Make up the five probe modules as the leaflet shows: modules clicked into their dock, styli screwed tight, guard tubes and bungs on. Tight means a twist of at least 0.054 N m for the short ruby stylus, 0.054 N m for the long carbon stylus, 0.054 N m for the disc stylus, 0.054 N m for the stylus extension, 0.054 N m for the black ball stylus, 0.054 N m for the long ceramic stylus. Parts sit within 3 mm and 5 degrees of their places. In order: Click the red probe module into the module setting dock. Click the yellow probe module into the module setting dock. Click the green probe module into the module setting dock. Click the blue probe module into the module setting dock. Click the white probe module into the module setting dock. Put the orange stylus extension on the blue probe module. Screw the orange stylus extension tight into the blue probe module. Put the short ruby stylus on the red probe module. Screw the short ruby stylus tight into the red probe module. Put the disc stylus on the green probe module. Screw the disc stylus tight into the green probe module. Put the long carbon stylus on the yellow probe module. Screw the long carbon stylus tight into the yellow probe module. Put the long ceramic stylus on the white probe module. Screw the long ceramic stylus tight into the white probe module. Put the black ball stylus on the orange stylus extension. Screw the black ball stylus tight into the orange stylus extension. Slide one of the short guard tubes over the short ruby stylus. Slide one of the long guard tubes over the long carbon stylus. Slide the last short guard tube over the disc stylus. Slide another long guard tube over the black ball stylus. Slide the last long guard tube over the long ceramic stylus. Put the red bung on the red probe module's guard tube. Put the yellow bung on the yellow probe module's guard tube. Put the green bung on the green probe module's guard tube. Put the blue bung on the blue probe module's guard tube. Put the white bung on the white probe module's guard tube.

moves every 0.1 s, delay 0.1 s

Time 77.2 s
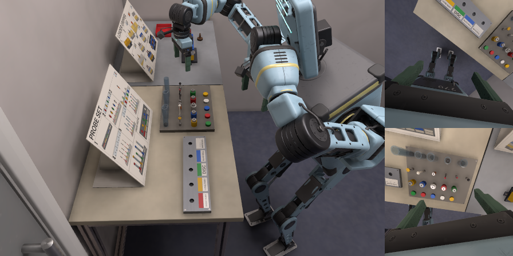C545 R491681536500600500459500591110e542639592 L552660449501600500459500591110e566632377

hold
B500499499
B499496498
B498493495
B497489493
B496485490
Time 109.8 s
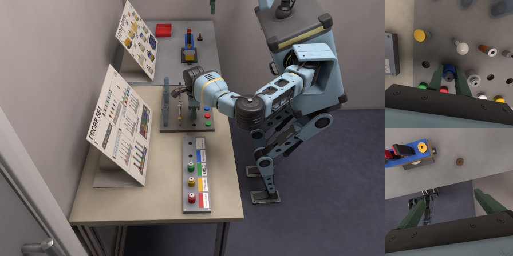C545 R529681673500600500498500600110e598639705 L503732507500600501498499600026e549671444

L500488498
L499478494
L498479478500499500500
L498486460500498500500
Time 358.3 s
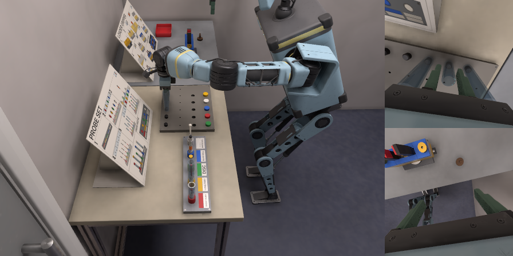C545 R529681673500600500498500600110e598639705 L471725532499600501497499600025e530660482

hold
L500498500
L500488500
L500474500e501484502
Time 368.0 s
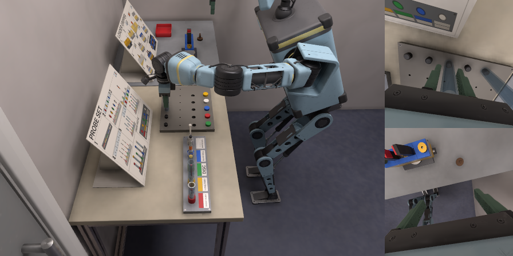C545 R529681673500600500498500600110e598639705 L471725519500600501498499600036e533659472

hold
L500500500500499500465
hold
hold
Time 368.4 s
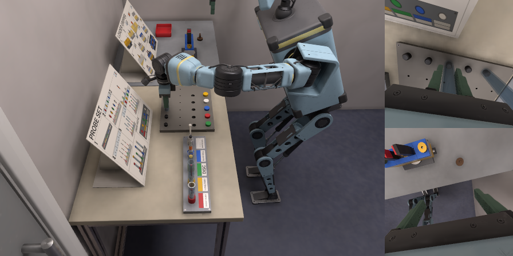C545 R529681673500600500498500600110e598639705 L471725519499600501497499600025e533659472

hold
L500497500
L500487500
L500474499
L502461494
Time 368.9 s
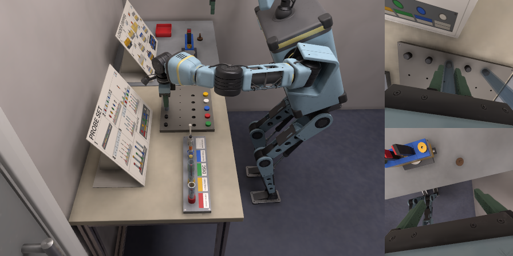C545 R529681673500600500498500600110e598639705 L471721519499600501497499600025e533656472

L505454486
L511459472500499500500e516477477
L516469460500498500500
L519479452500497500500
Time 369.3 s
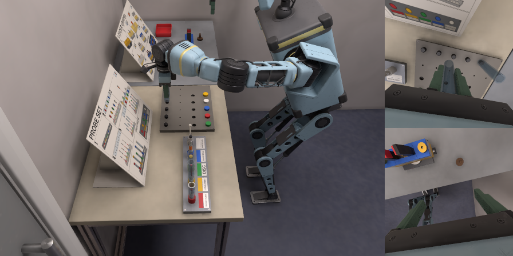C545 R529681673500600500498500600110e598639705 L474704510499600501496499600025e539647463

L520486450
L521488449500498499500
L520487450500497499500
L520488450e528498471
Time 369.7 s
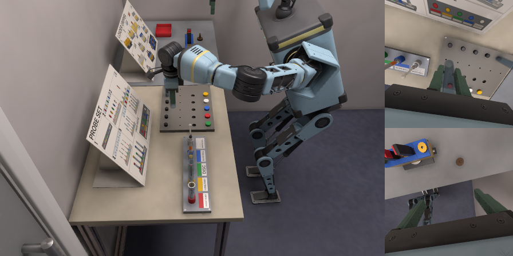C545 R529681673500600500498500600110e598639705 L483698489499600501492499600025e551647446

L520488449499498500500e531498472
L521488449499497500500
L521488449500497499500
L520489450500497499500
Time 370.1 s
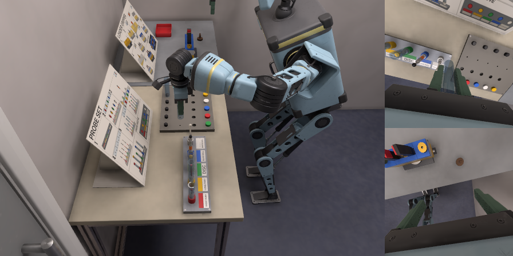C545 R529681673500600500498500600110e598639705 L492692467499600501489499599025e564648435

L518491452
L513502467
L507514483500499500500
L502513494
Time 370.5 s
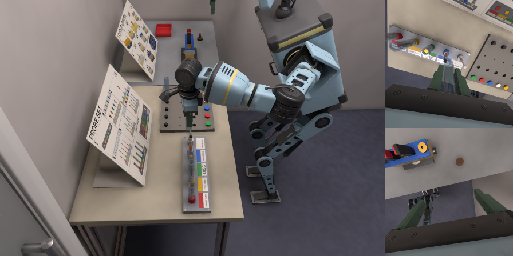C545 R529681673500600500498500600110e598639705 L498691450499600501486499599025e572651429

hold
hold
hold
L500513501e502501499
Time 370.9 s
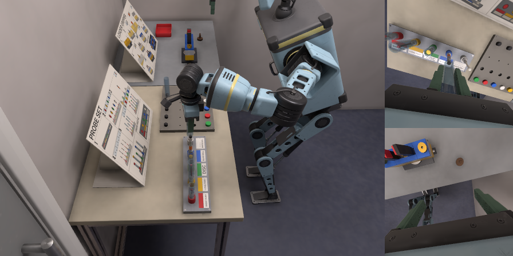C545 R529681673500600500498500600110e598639705 L499693449499600501486499599025e573652429

L501528501
L501538500
L501540500
L501536500
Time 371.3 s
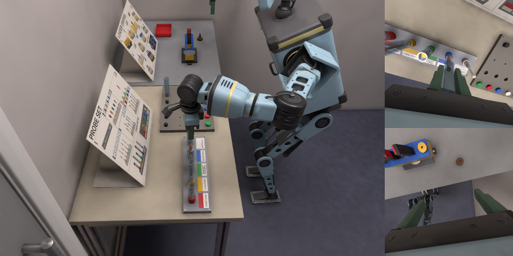C545 R529681673500600500498500600110e598639705 L499708449499600501486499599025e574656427

L500528500
L500515500
hold
hold
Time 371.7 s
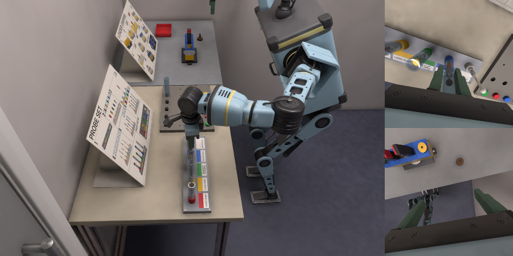C545 R529681673500600500498500600110e598639705 L499716449499600501486499599025e574658427

hold
hold
L500502501
L500503501
L500503500
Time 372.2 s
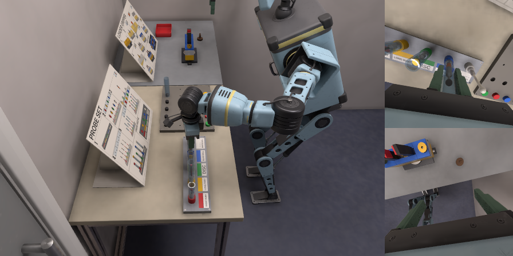C545 R529681673500600500498500600110e598639705 L499716449499600501486499599025e574659427

hold
L500501500
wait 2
L501500500
hold
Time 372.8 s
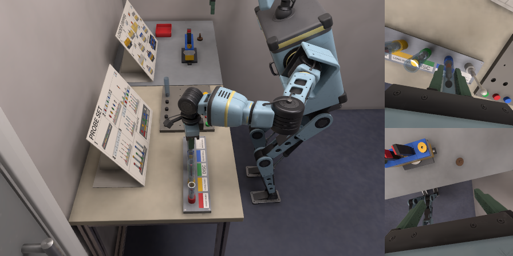C545 R529681673500600500498500600110e598639705 L499717449499600501486499599025e574659427

L500501500
hold
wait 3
L499500499
hold
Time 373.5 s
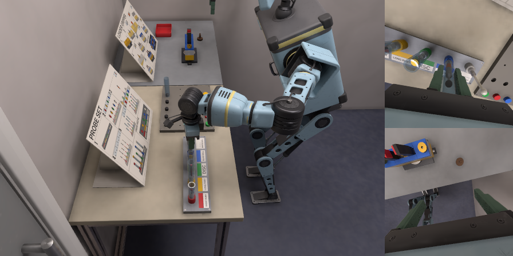C545 R529681673500600500498500600110e598639705 L499717449499600501486499599025e574659427

hold
L500501500
hold
L500501500
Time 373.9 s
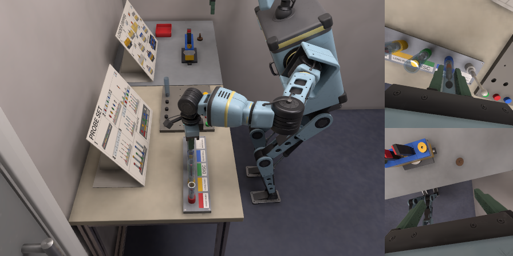C545 R529681673500600500498500600110e598639705 L499717449499600501486499599025e574659427

hold
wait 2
L500503500
L500506500
L500505500
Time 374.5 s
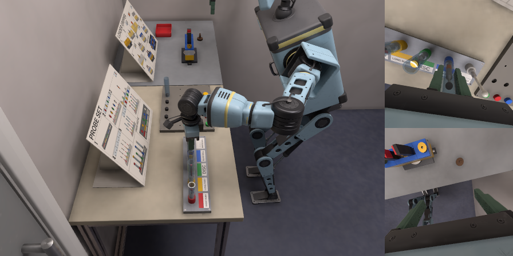C545 R529681673500600500498500600110e598639705 L499719449499600501486499599025e574659427

L500502500500500500515
L500501500500500500511
hold
hold
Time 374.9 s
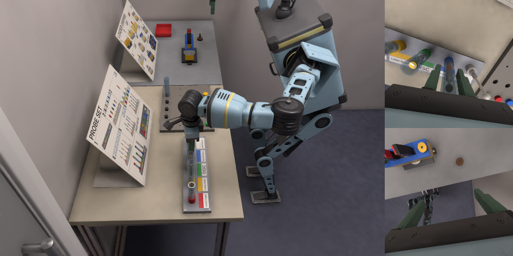C545 R529681673500600500498500600110e598639705 L499719449499600501486499599036e574660427

L500497500
L500485500e501492501
L500470500
L500456500
L500449501
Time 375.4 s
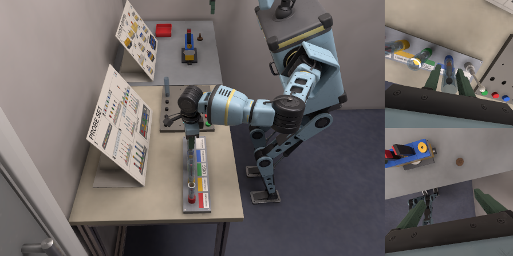C545 R529681673500600500498500600110e598639705 L499710449499600501486499599036e574656427

L498445506
L496449512e491478510
L491465528499501500500
L487482543499502500500
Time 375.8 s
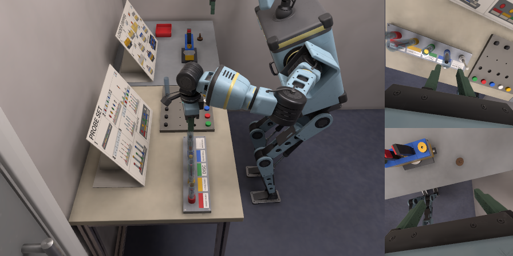C545 R529681673500600500498500600110e598639705 L498688453499600501486499599036e570647431

L484498552500502499500
L483506554500502500500
L484509553500502500500e473493524
L484509553e472494527
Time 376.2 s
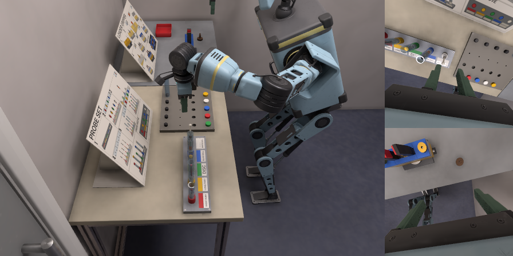C545 R529681673500600500498500600110e598639705 L491688475499600500489500599036e558644441

L484509553501502500500e472496529
L484510554e472497532
L483509554500502501500e473497535
L484509553500502501500e474498537
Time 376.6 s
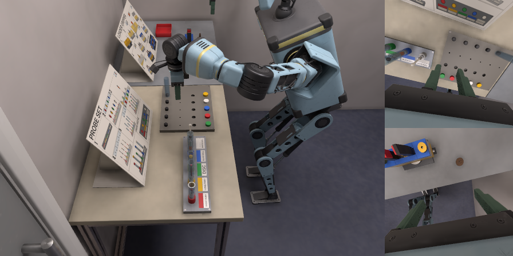C545 R529681673500600500498500600110e598639705 L484692498500600500491500600036e546642455

L484509553500502500500
L484509553500502500500
L484510554501502500500
L484509553501502501500
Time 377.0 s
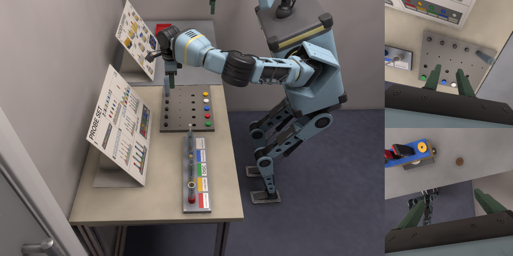C545 R529681673500600500498500600110e598639705 L478695521500600500494500600036e536644474

L484510552500502501500
L485512549
L490517534500501500500
L495520516
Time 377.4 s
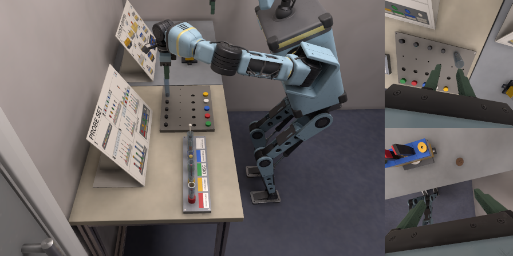C545 R529681673500600500498500600110e598639705 L471700543500600500497500600036e530649493

L498514503
hold
hold
hold
